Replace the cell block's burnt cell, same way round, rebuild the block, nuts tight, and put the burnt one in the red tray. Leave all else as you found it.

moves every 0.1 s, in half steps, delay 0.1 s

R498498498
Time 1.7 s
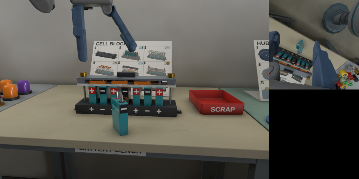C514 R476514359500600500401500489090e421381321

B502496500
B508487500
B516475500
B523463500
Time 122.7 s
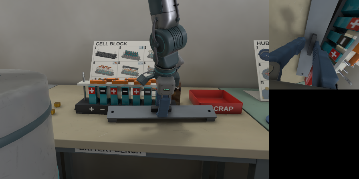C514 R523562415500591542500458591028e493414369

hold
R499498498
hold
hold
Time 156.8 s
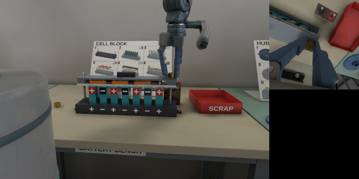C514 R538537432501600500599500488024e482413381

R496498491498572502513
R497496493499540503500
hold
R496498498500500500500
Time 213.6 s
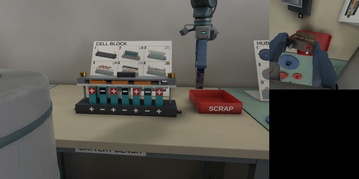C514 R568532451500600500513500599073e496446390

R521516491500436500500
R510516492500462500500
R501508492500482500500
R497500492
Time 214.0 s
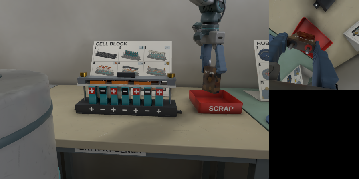C514 R574537450500600500465500594073e500459390

R496494494499500497500
hold
hold
hold
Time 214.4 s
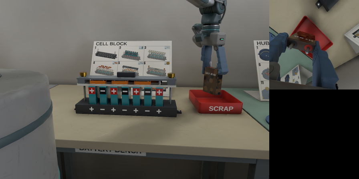C514 R574538449500600500462500593073e500460390

hold
R492494492
R490494492
hold
hold
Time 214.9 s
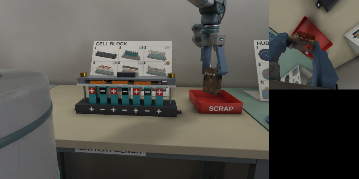C514 R573538449500600500463500593073e500457390

hold
R495510496
R495526496
R495544496
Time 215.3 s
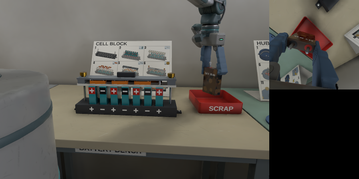C514 R573539449500600500463500593073e500458390

R495550496
R496546494
R496532494
R495518496
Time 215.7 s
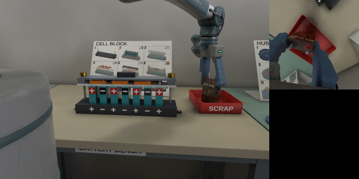C514 R573550449500600500462500593073e500465390

R495510496
hold
hold
R495498496500500500510
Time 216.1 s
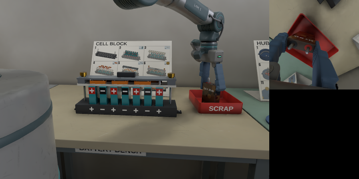C514 R573553449500600500463500593073e501468390

hold
hold
R494498493
R494496493
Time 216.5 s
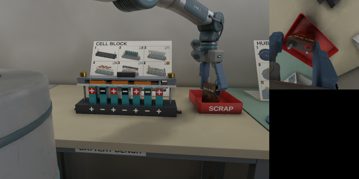C514 R574554449500600499463501593083e501470391

R495484496
R494468500
R489442495
R485420489
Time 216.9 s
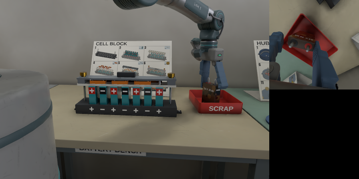C514 R573551450500600500463500593083e500467391

R475406477
R466408468
R464420466
R468444472
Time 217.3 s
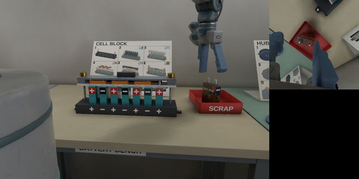C514 R569534446500600500463500593083e497443388

R478476480
R488498488
hold
hold
